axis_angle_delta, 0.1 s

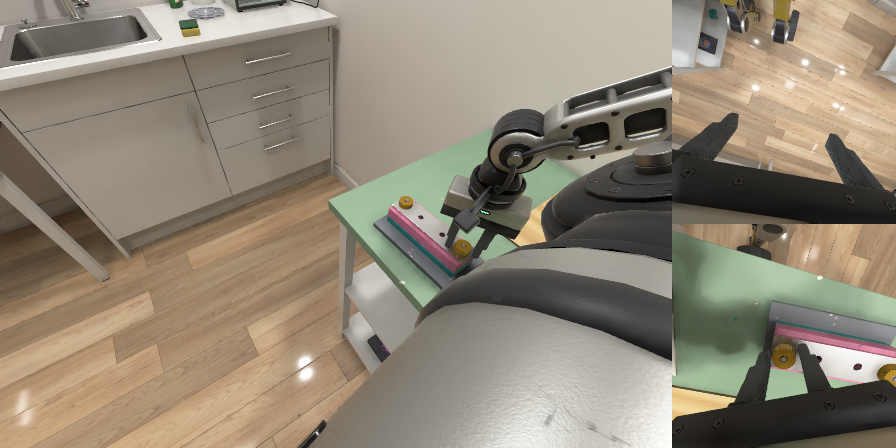R 185 -429 73, 0 0 -100, 95 32 0, 36. L 352 197 362, 0 0 -100, 0 100 0, 110. Base. Head -42 49. Camera 98 -52 489, 49 -44 -75, -67 -74 0

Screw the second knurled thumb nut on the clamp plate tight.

right position: 0.0 0.0 0.0; rotation: 0.00 0.00 -1.00 12.0; gripper: 0.0
left position: 0.0 0.0 0.0
base: 0.0 0.0 0.0
